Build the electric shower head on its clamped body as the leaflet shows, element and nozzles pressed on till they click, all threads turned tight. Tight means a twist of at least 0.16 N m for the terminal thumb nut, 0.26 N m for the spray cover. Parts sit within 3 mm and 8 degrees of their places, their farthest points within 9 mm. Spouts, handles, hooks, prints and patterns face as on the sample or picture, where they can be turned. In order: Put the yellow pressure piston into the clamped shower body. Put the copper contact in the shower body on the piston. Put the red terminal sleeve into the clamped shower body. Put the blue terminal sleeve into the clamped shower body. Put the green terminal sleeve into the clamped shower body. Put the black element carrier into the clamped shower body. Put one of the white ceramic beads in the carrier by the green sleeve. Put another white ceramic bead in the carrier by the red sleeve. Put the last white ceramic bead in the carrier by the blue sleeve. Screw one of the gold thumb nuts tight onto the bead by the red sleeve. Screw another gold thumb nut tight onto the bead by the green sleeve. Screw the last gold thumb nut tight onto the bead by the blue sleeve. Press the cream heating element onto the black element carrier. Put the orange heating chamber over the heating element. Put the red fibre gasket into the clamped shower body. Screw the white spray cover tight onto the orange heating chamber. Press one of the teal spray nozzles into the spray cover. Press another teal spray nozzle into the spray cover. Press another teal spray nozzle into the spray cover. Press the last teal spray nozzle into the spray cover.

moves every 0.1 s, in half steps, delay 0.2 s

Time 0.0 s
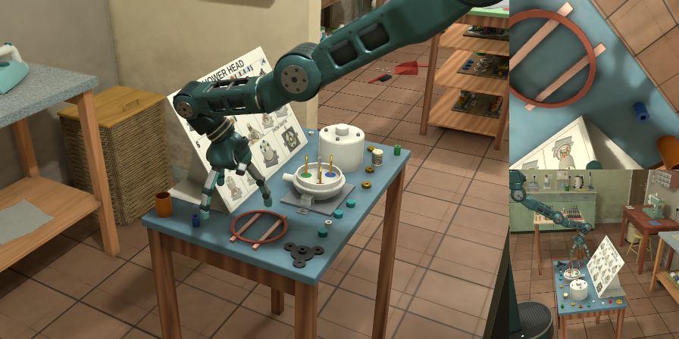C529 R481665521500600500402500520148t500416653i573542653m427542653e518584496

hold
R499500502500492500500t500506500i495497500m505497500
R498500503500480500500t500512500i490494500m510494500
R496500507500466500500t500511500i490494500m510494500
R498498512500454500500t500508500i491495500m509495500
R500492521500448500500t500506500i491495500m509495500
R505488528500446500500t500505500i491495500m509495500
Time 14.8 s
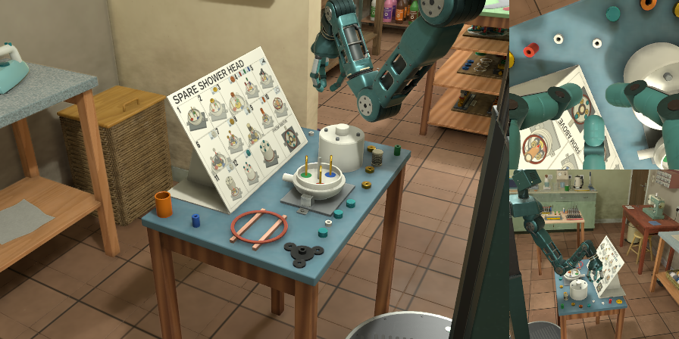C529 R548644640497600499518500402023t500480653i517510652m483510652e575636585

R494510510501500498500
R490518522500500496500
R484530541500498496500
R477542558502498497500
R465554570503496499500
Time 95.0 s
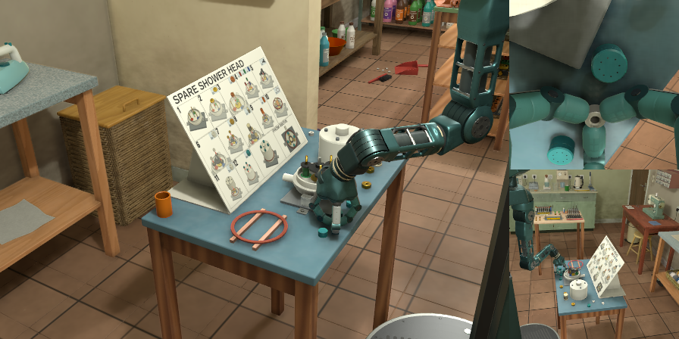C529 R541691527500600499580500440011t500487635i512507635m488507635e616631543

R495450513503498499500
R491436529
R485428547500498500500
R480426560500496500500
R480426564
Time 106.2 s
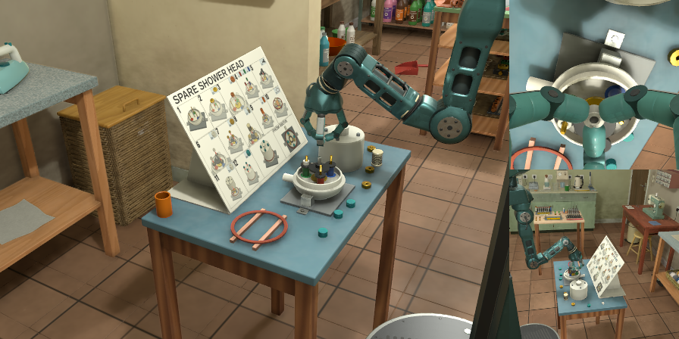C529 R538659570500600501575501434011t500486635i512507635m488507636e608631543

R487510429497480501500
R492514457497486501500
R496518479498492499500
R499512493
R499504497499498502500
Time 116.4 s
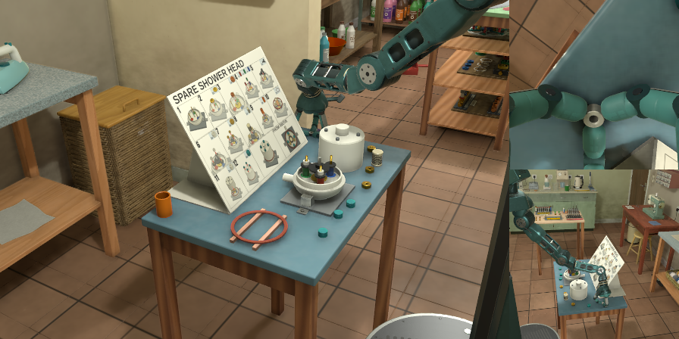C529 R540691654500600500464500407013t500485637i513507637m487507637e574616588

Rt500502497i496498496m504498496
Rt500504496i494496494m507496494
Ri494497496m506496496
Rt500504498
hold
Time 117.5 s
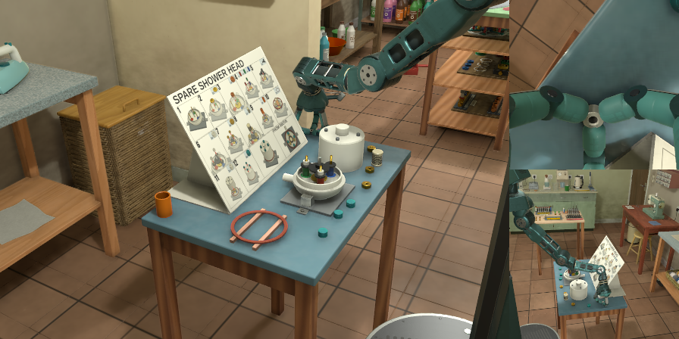C529 R540688654500600500463500407011t500486635i512507635m488507636e576618586

R515450453499476497500
R488462436500466496500
R461472423501460498500
R443478418500460500500
R438482415500460500500
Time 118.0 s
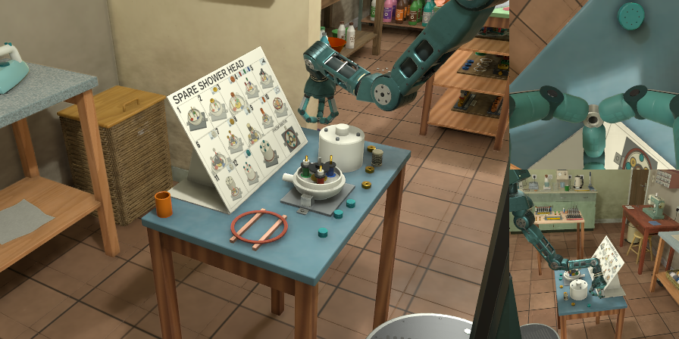C529 R542675642500600500483500402011t500486635i512507635m488507636e582628574

R436482414500458500500
R441482412498456499500
R444478411498456499500
R445480410497456501500
R442480410499456502500
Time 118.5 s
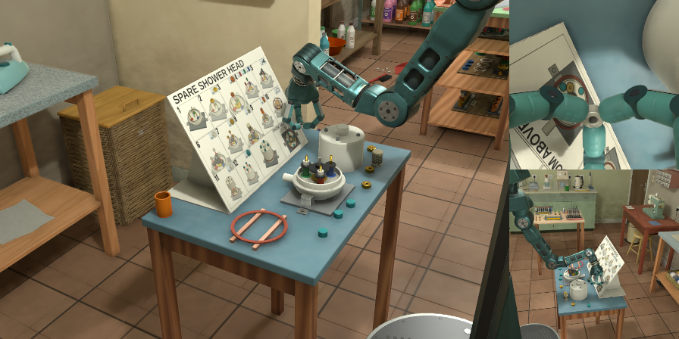C529 R526670619501600500521500402011t500486635i512507635m488507636e581631563

R444482416499458502500
R450486426497462501500
R456488439498468499500
R469490457500478500500
R479494472499486502500
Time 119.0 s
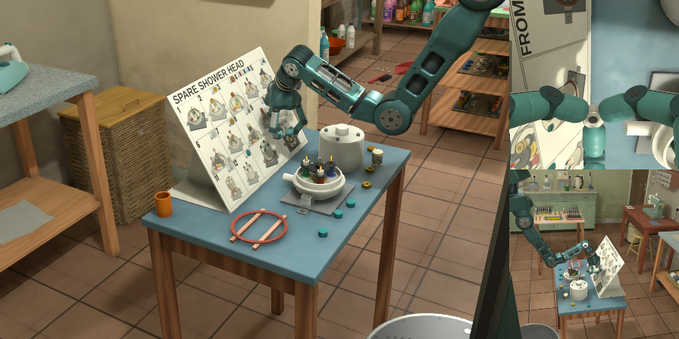C529 R512665597500600500556500417011t500486635i512507635m488507636e577631557

R489496487
R497498496
hold
hold
B499500500
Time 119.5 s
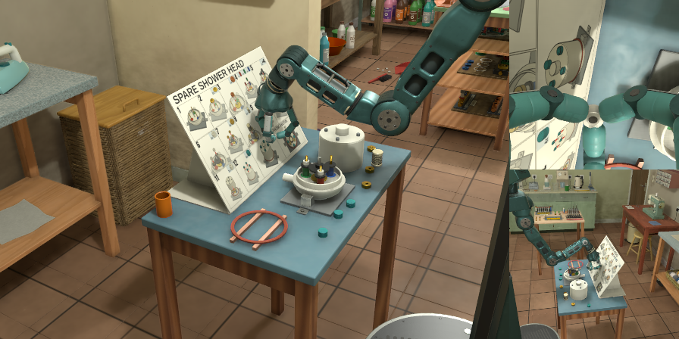C529 R508664592500600500564500423011t500486635i512507635m488507636e576631556

B492500500
B478500500
R504498500500498500500 B463500500
B451500500
B444500501
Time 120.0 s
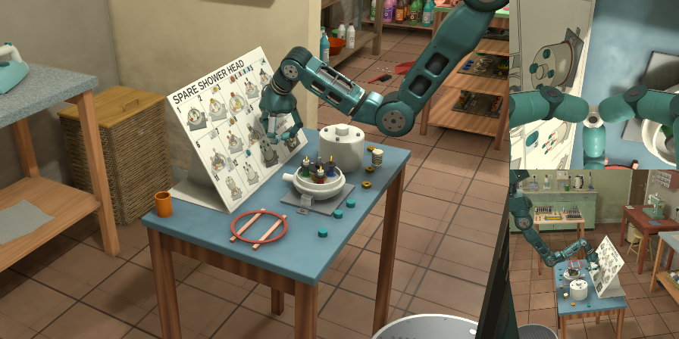C529 R515665590501600500564499423011t500486635i512507635m488507636e584631554

B441500501
B443500500
R496502500 B450500500
Ri495497497m506496496 B461500500
B475500500
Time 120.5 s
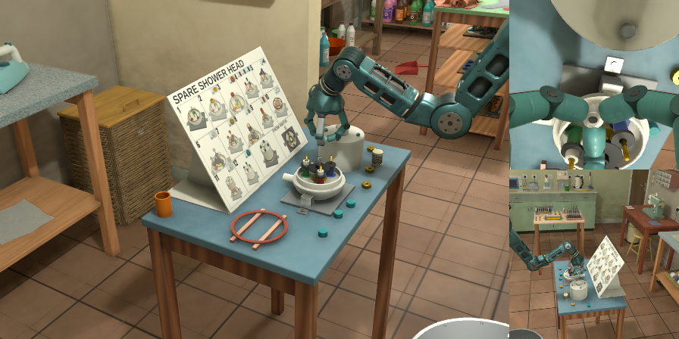C529 R546663584500600500564500423011t500486635i512507635m488507636e613631548

hold
hold
hold
hold
Rm505495496
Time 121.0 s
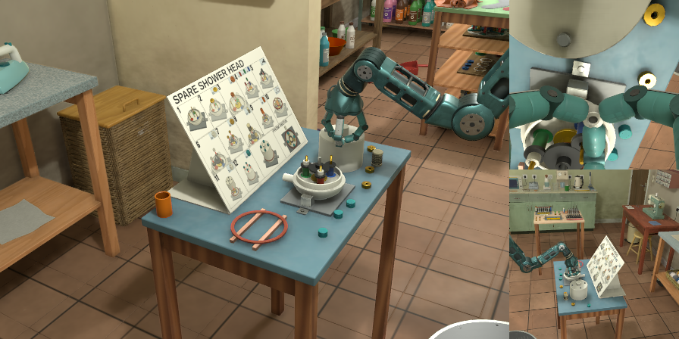C529 R551664583500600500564500423011t500486635i512507635m488507636e620631547

Ri495496497m505495496
Ri495496497m505495496
Ri495496497m505495496
Ri495496497m505495496
Ri495496497m505495496
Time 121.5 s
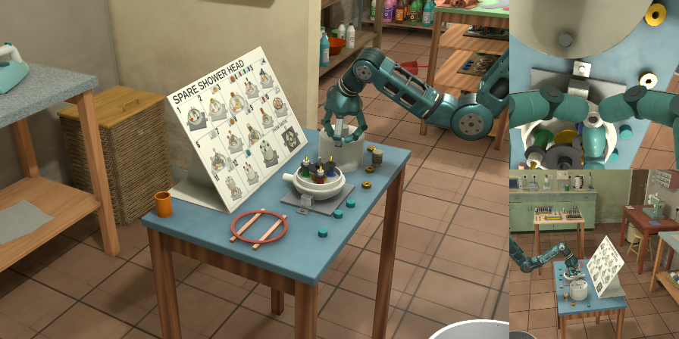C529 R552664583500600500564500423011t500486635i511507636m488507636e620631547

R499498497i495496497m505495496
R496496486500494500500i495496496m505495495
R490492474500488500500t500503498i495496496m505495495
R477488455500478500500i495496496m505495495
R469484444500470500500i496496497m505495496
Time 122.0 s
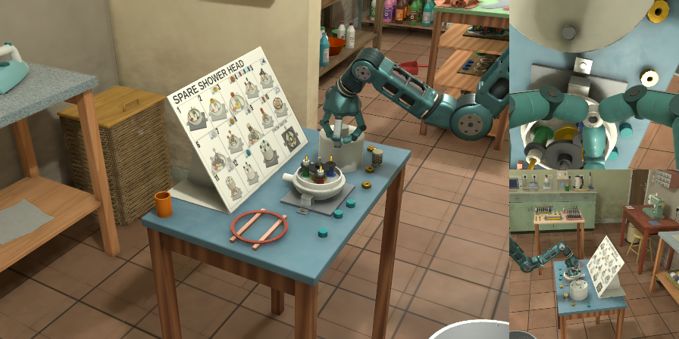C529 R550663580500600500567500426011t500486635i511507636m488507635e619631546

R469486441500470500500i496496497m505495496
R475492451500476500500i496496496m505495496
R484506471500484500500i496496496m505495496
R493514487499492502500i496496497m505495496
R499512497i496496497m505495496
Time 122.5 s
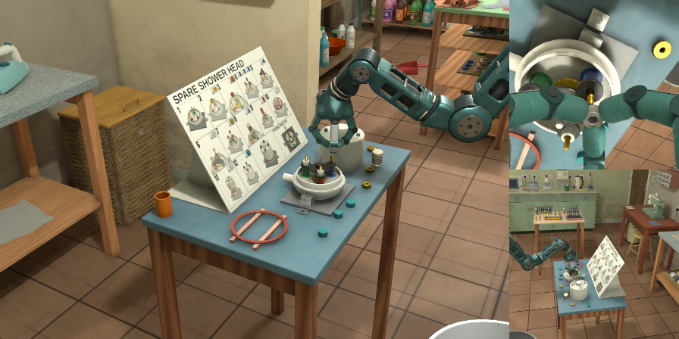C529 R544660568500600500582500442011t500486635i511507635m488507635e616630543

Ri496496497m505495496
R500502500500500500500i495496497m505495496
R500500500i496496497m505495496
R500502500i496496497m505495496
R502508501i495496497m505495496
R502518501i495496497m505495496
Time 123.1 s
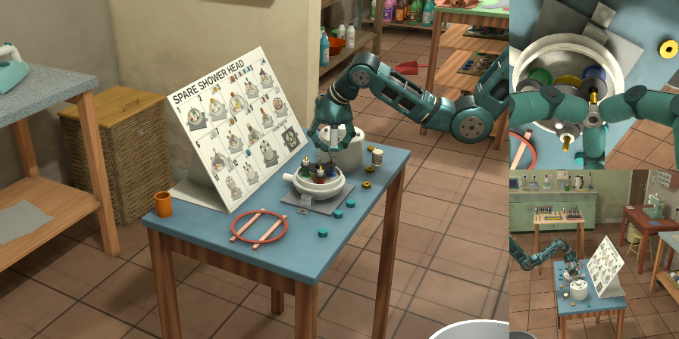C529 R543662567500600500583500444011t500486635i511507635m488507635e617631542

R501528503i496496496m505495496
R499532502i496496496m505495496
R500528500i496496496m505495496
R501522498i496496497m505495496
R500514500i496496497m505495496
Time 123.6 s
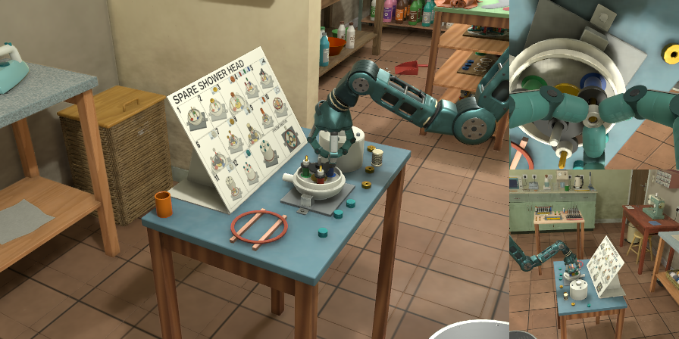C529 R543669567500600500583500444011t500486635i511507635m488507635e619632542

Ri496496497m505495496
Ri496496497m505495496
Ri496496497m505495496
Rt500502499i497497498m504496497
Rt500501500i499499500m501499500
Rt500499500i501500500m499500500
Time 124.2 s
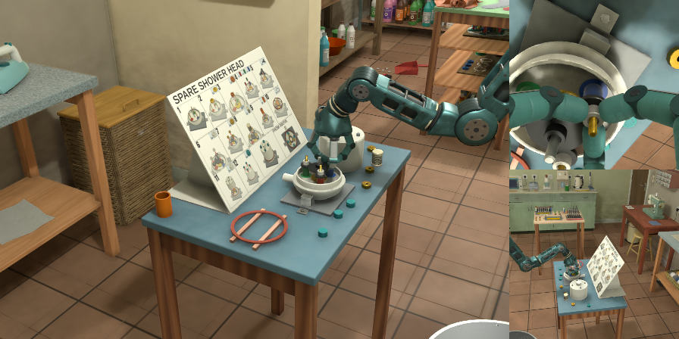C529 R543671567500600500583500444011t500486635i512507635m488507635e620632542

Rt500498500i501501500m499501500
Rt500498500i502501500m498501500
Rt500497500i502501500m498501500
Rt500496500i504502500m496502500
Rt500496500i504502500
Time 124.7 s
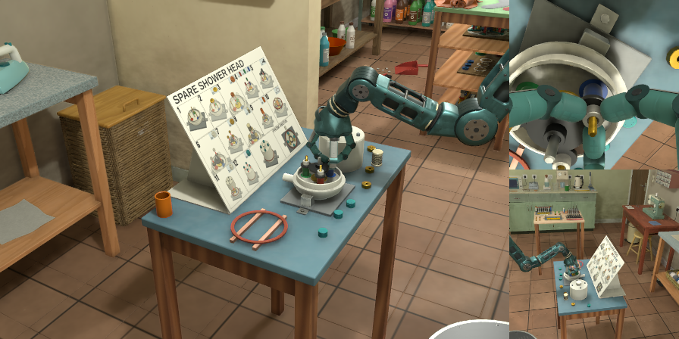C529 R543671567500600500583500444015t500484635i513508635m486508635e620632542

Rt500497500m497502500
Rt500498500
Ri499500500
R500496500t500499501m501500500
R500494500
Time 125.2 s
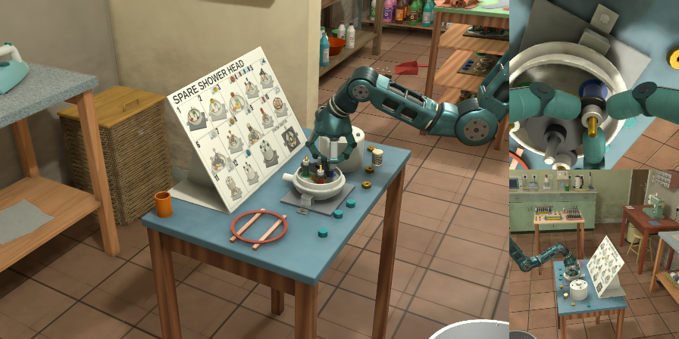C529 R543671567500600500583500444024t500479635i517510635m482510635e620632542

Rt500501501i501500501
Rm500500501
Ri502501501
Rt500500501m499501501
R500498500
R500486500
R500474500
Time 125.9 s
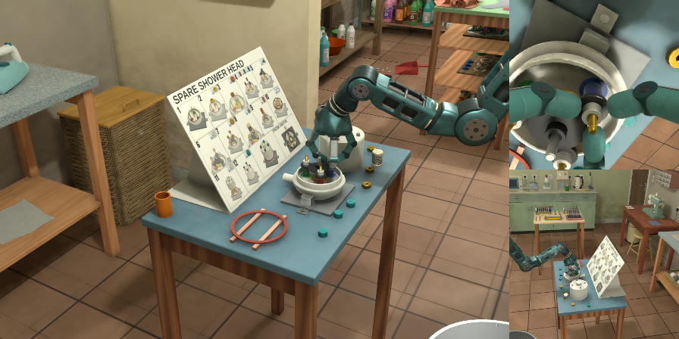C529 R543670567500600500583500444024t500480637i518510636m482510636e619632542

R500468500
R500472500
R498482499
hold
hold
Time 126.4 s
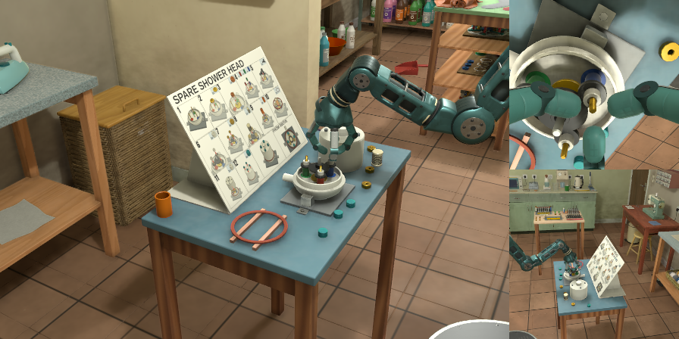C529 R543664567500600500583500444024t500480637i518510636m482510636e618631542

hold
Rt500496503i503502503m497502503
Rt500482513i515509513m485509513
Rt500462517i535520518m465520518
Rt500452512i543525513m457525513
Rt500457502i536521503m464521503
Rt500474498i523513497m477513497
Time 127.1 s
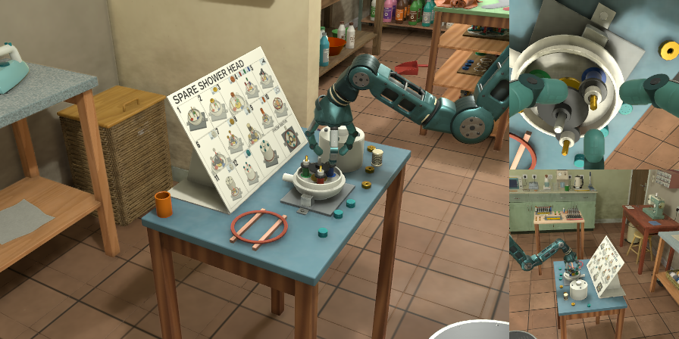C529 R543664567500600500583500444081t500451653i542524653m458524653e617631542

hold
hold
Rt500501500i500500499m500500499
R502496501500502500500t500511500i495497500m506497500
R503494502500504500500t500513500i490494500m510494500
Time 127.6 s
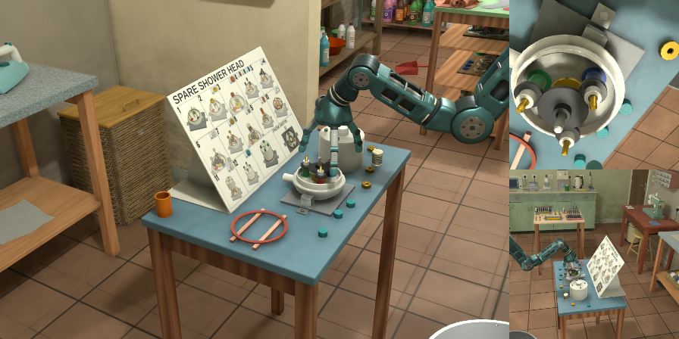C529 R543664567500600500583500444148t500416653i573542652m427542652e617631542

R505488503500506500500t500510499i490494500m511494500
R507484504500510500500t500506500i490494500m510494500
R511482504500514500500t500505500i490494500m510494500
R517484503500516500500t500505500i490494500m510494500
R522488501501516498500t500506500i490494500m510494500
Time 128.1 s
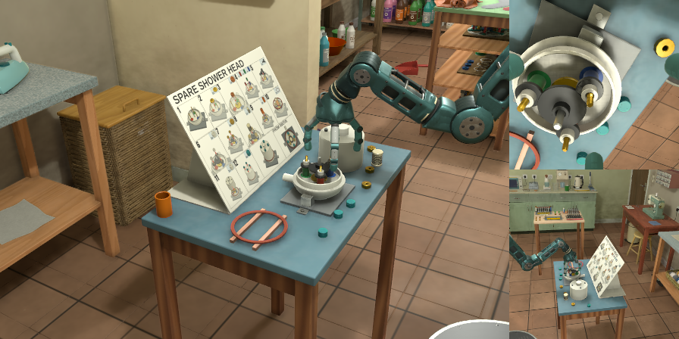C529 R545661568499600500579500439119t500431653i559534653m442534653e617631542

R526496499501516498500t500507500i490494500m510494500
R528506500500518500500t500508500i490494500m510494500
R528516500500518500500t500508500i490494500m510494500
R531524499498518499500t500509500i490494500m510494500
R533528498500520500500t500509500i490494500m510494500
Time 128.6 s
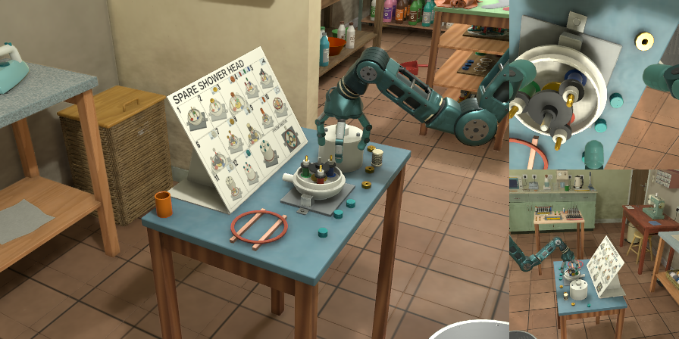C529 R551660568499600500569500427088t500442653i543525653m457525653e621633541

R535534499501522498500t500509500i489494500m511494500
R535536499501524498500t500511500i489494500m511494500
R536536502500524500500t500512500i494497500m505497500
R536536506500524500500t500513500i495497500m505497500
R531532510500522500500t500513500
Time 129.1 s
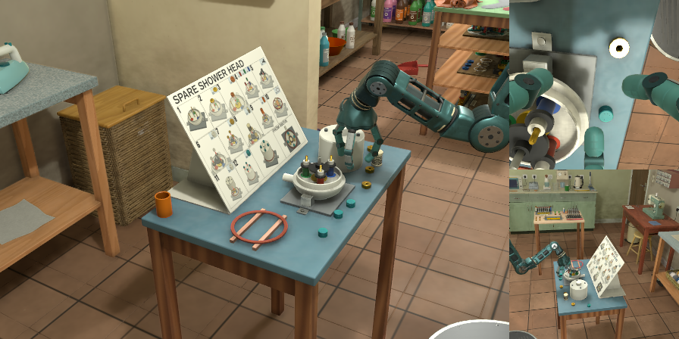C529 R560668568500600500553500415053t500457653i527516653m473516653e630636539

R526528510500518500500t500504499i493496498m507496498
R520526509500516500500t500514494i480489491m520489491
R514524508501514498500t500504499i497498499m503498499
R509522505501512498500t500511497i491495496m509495496
R505518503500508500500t500496503i510506505m489506505
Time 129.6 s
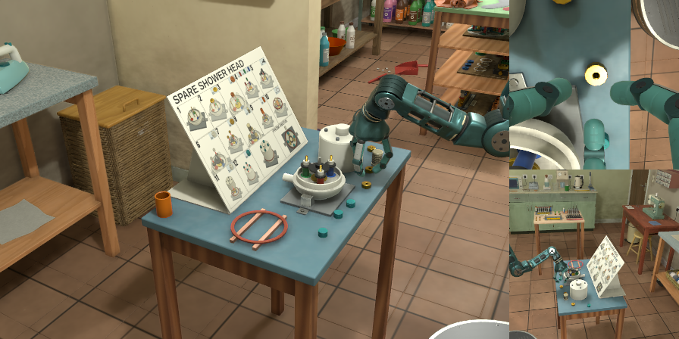C529 R567676570500600500537500407020t500476650i514508648m487508648e635638538

R502514501
R500510500500502500500i509505503m491505503
hold
hold
hold
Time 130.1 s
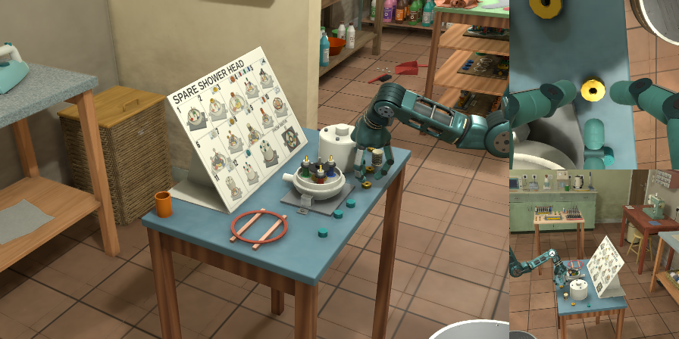C529 R568680571500600500532500405035t500473652i522513652m478513652e636638538

R500506500
R500514500
R500524500
R500528500
R500524500
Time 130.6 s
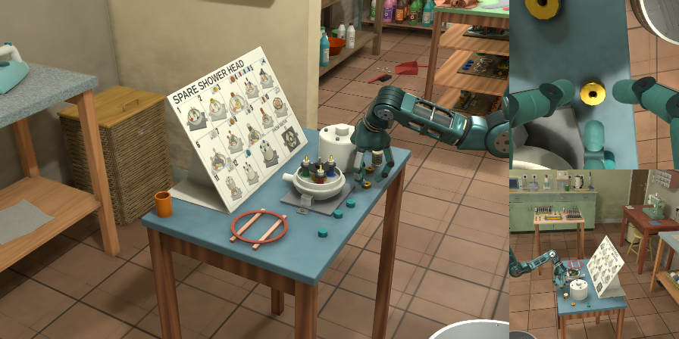C529 R568683571500600500532500405036t500473653i523513652m477513652e636638538

R500516500
R500508500
hold
hold
Rt500503500i498499500m502499500
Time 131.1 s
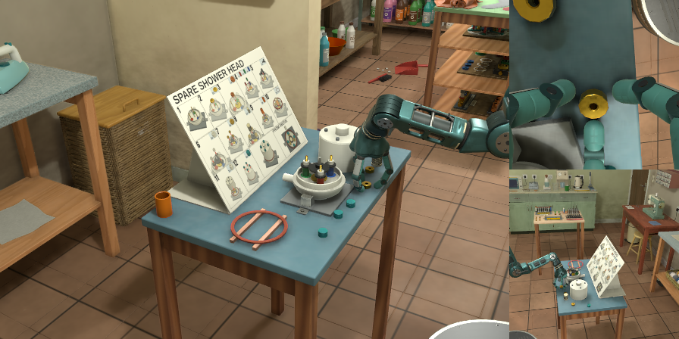C529 R568687571500600500532500405036t500473653i523513652m477513652e637638537

Rt500505500i496498500m504498500
Rt500505500
Rt500505500i496498500m504498500
Rt500505500i496498500m504498500
Rt500505500i496498500m504498500
Rt500505500i496498500m504498500
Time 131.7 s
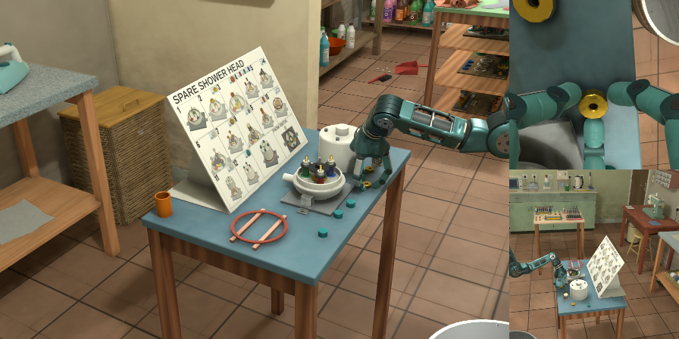C529 R568687571500600500532500405024t500480653i518510652m482510652e637638537

Rt500501500i499500500m501500500
Rt500505497i494497497m506497497
Rt500509495i489494494m511494494
Rt500511494i486492492m514492492
hold
hold
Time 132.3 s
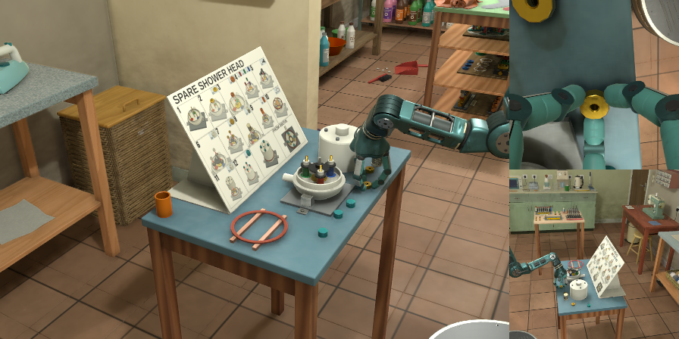C529 R568687570500600500532500405019t500483652i516509652m484509652e637638537

R500488500500498500500i488493494m512493494
R498474499500492500500
R486460492500478500500
R472450480500462500500
R459436463500454500500
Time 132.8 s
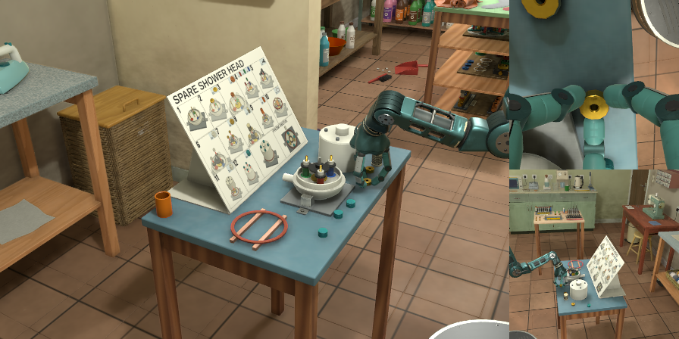C529 R567682570500600500539500408019t500483652i516509652m484509652e636638537

R448426453500452500500
R445422451499452502500
R442424456499454502500
R427436466498460499500
R415452475498464499500
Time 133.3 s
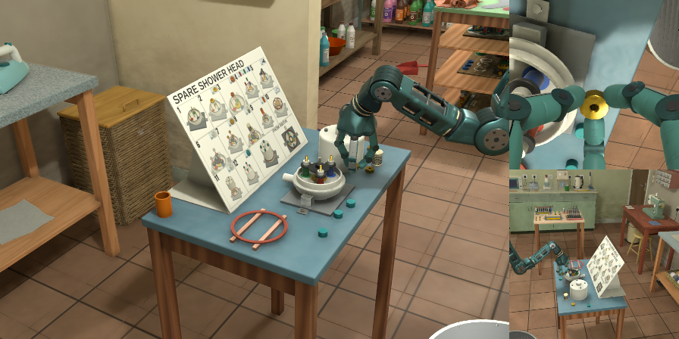C529 R554663559500600500574501433019t500483652i516509652m484509652e626635537

R418468482500470500500
R434484486499476502500
R459500491499484502500
R481510496499490502500
R496510500499494502500
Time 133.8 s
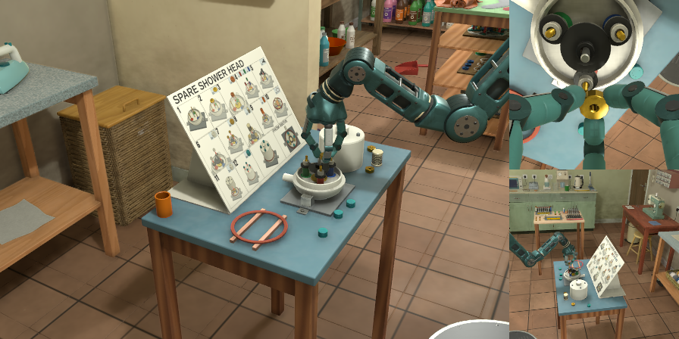C529 R536656554500600500589500453019t500483652i516509652m484509652e610627538

hold
hold
hold
R500506500
R502514501
R502518501
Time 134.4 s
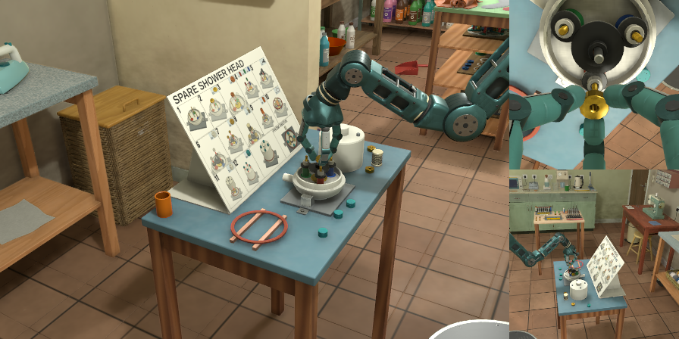C529 R535658554500600500590500456019t500483652i516509652m484509652e611627538

R501518503
R500518500
R500516500500502500500
R500510500500510500500
R500502500502516501500
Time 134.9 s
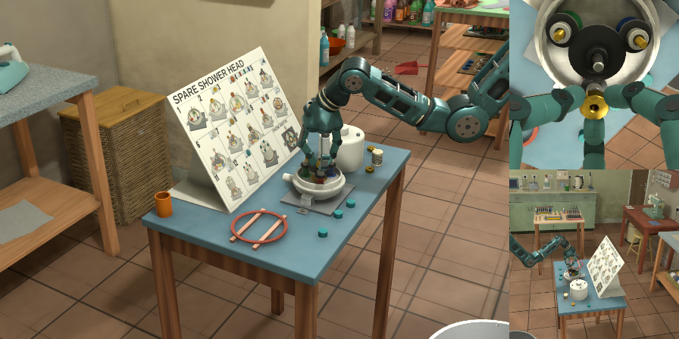C529 R535663554500600500590500456019t500483652i516509652m484509652e612628538

R500500500502520501500
R500500500500520500500
hold
R499500502501504498500
hold
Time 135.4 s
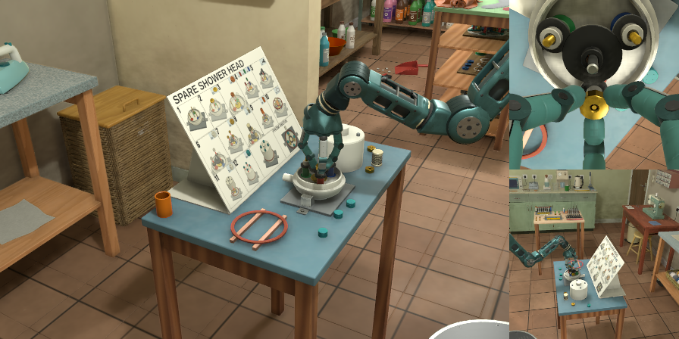C529 R535663554499600500582500443019t500483652i515509652m484509652e612628537

hold
Rt500508497i491494495m509494495
Rt500503499i497498499m503498499
Rt500499500i501500500m499500500
Rt500499500
Rt500498500i501501500m499501500
Ri502501500m499501500
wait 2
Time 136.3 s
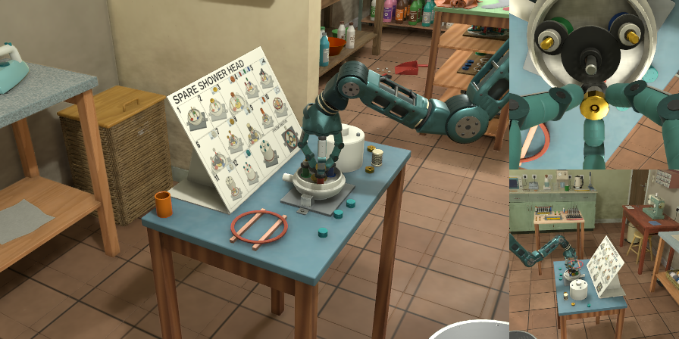C529 R535663554500600501582500442025t500480652i518511652m481511652e611628537

R497500501
R484500507
R472500509i499500500
R489500482
R513500452i498499499
R521500454i495497498
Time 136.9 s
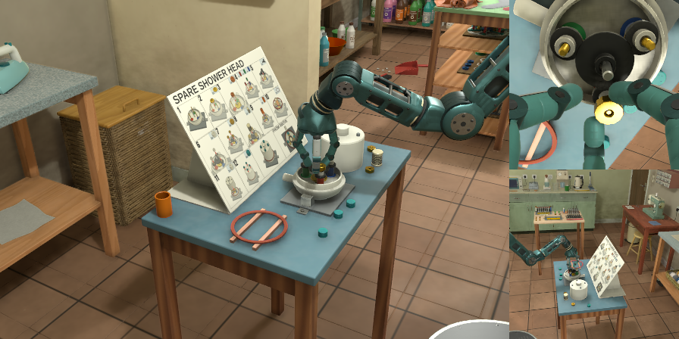C529 R532663555500600501582500442028t500480652i522513653m481511652e609626537

R518500480499500502500i493496497
R526500519i494497498
R536502546t500500499i499499499
R531504547i501500500
R512502527t500507497
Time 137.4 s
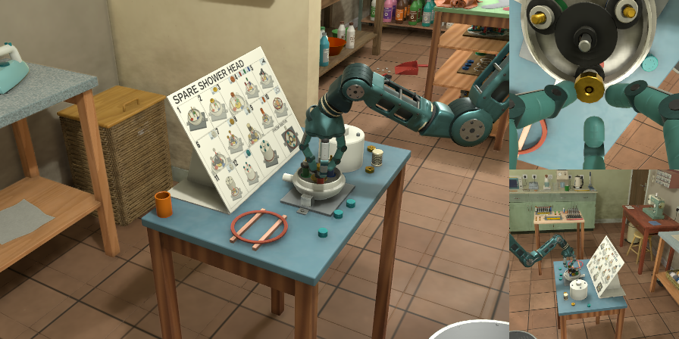C529 R537663553499600501582501443028t500473654i516510651m481511652e614630537

R474496510t500505498
R442498504t500501500
R447500500m504498498
R473502494t500498501m507496497
R505500471m503498499
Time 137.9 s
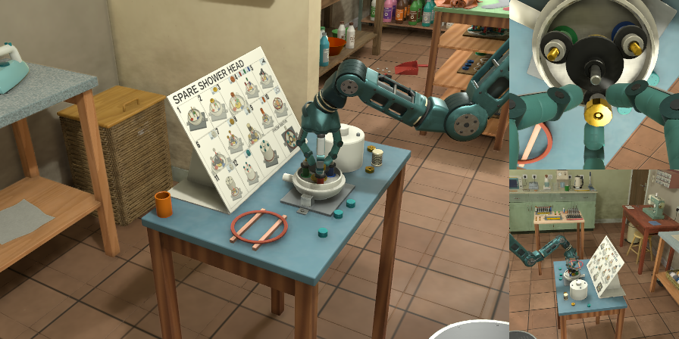C529 R532663556500600500582500442026t500480651i518510651m479512653e608626539

R525496447i499500500m501500500
R527500448
R518500476i494496498
R523502520i497498499m499500500
R533502548i499500500
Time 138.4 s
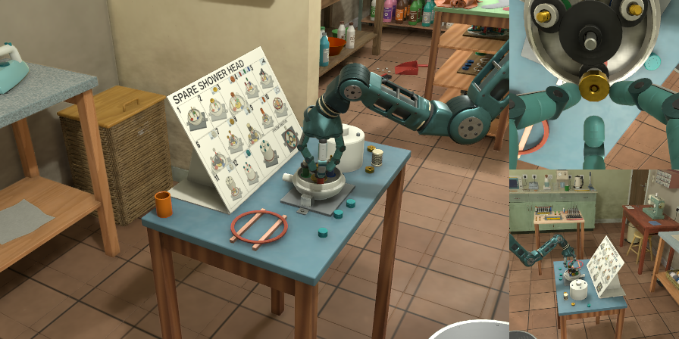C529 R535663548499600501582501442026t500478652i519511652m482510652e612628535

R532502550t500503499
R514502528t500507497
R471498511
R442498504t500501500i501500500
R444498501t500499501
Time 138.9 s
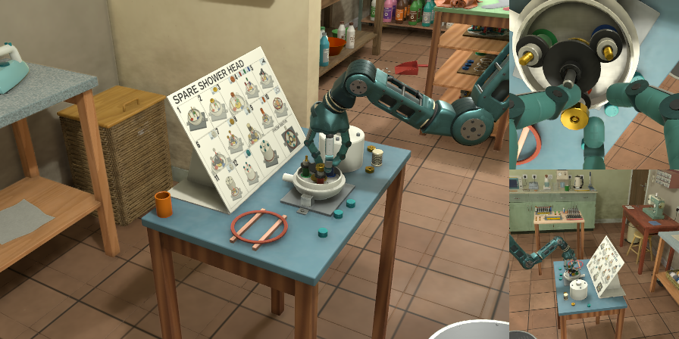C529 R538663556500600500582500443027t500480651i518510652m478513653e613629538

R472502496m506497498
R505502471
R527498448m501500500
R528498449
R518498476i494496498
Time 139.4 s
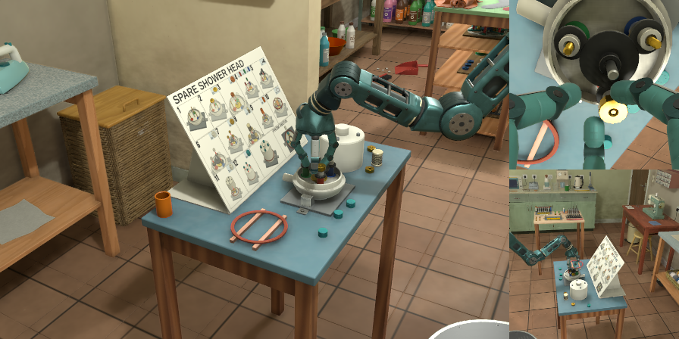C529 R533663552500600500582500442030t500479652i524514653m482511652e610627536

R524502518i497498499
R533504548i499500500
R531504552
R514502528t500507498
R472496509
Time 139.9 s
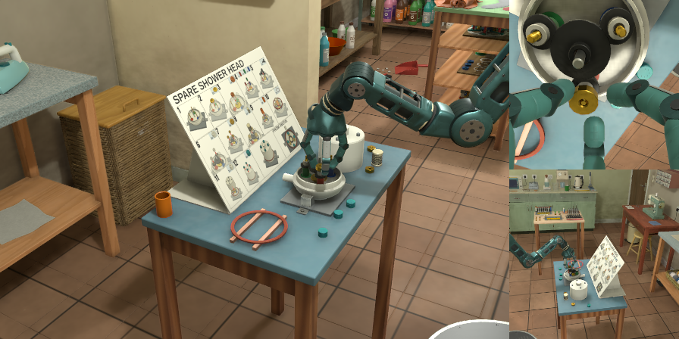C529 R538663554500600500582501442029t500474653i518511652m481511652e614630537

R442498504t500501499
R444500501t500499500
R472502496
R505500471
R525496447
